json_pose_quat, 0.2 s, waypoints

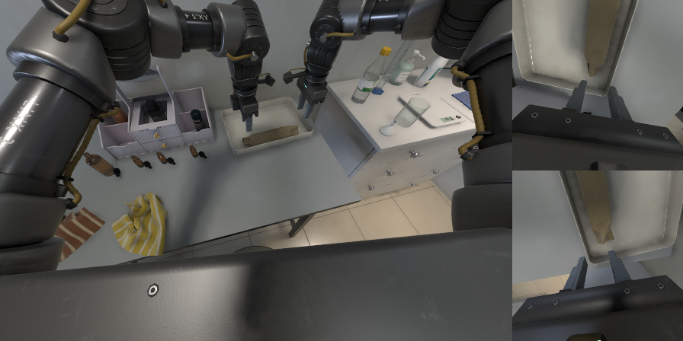R 630 -230 138, 7 1 -100, 97 22 7, 40. L 585 -15 135, 5 1 -100, -97 -22 -5, 40. Base. Head -5 58. Camera 120 -6 559, 53 -5 -85, -9 -100 0
{"right": {"position": [0.630, -0.230, 0.138], "rotation": [0.023, 0.623, 0.782, 0.025], "gripper": 0.040}, "left": {"position": [0.585, -0.015, 0.135], "rotation": [0.021, -0.781, 0.624, -0.017], "gripper": 0.040}, "base": [0.000, 0.000, 0.000], "head": [-0.089, 1.011]}

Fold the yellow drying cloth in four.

{"right": {"position": [0.629, -0.229, 0.138], "rotation": [0.024, 0.623, 0.782, 0.025]}, "head": [-0.090, 1.010]}
